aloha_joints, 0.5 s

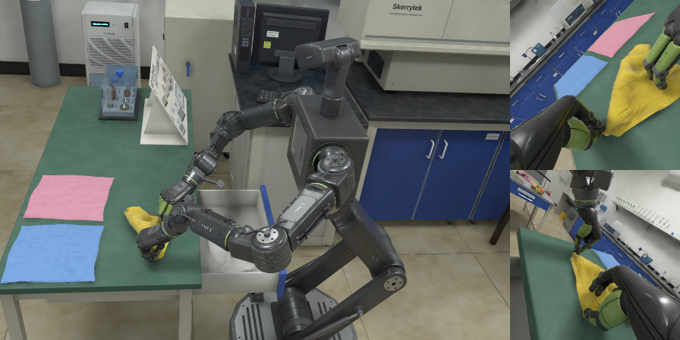R joints 53 31 -77 106 22 -45 45, 494 29 823, 25 23 -94, 71 62 34, 30, tips 15 24 124, 24 69 125, 6 69 126, -10 40 66, -21 39 59. L joints 75 50 -92 100 51 -50 48, 546 192 826, 1 -1 -100, -96 28 -1, 0, tips 14 -41 124, 26 -46 124, 7 -47 126, -10 -43 56, -22 -42 51. Torso joints 380. Base. Camera 486 1371 1918, -15 -82 -55, -99 12 9
[1.311, 0.869, -1.600, 1.743, 0.890, -0.871, 0.832, 0.00, 0.014, -0.041, 0.124, 0.026, -0.046, 0.124, 0.007, -0.047, 0.126, -0.010, -0.043, 0.056, -0.022, -0.042, 0.051, 0.927, 0.535, -1.339, 1.854, 0.385, -0.783, 0.792, 0.31, 0.015, 0.024, 0.124, 0.024, 0.069, 0.125, 0.006, 0.069, 0.126, -0.010, 0.040, 0.066, -0.021, 0.039, 0.059, 0.380, 0.000, 0.000, 0.000]

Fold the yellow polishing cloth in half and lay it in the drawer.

[1.311, 0.875, -1.599, 1.736, 0.900, -0.864, 0.817, 0.00, 0.019, -0.070, 0.110, 0.018, -0.033, 0.118, 0.004, -0.033, 0.117, -0.010, -0.043, 0.056, -0.022, -0.042, 0.051, 0.923, 0.535, -1.340, 1.851, 0.380, -0.780, 0.792, 0.35, 0.015, 0.020, 0.125, 0.024, 0.069, 0.126, 0.006, 0.069, 0.126, -0.010, 0.040, 0.066, -0.022, 0.039, 0.059, 0.380, 0.000, 0.000, 0.000]
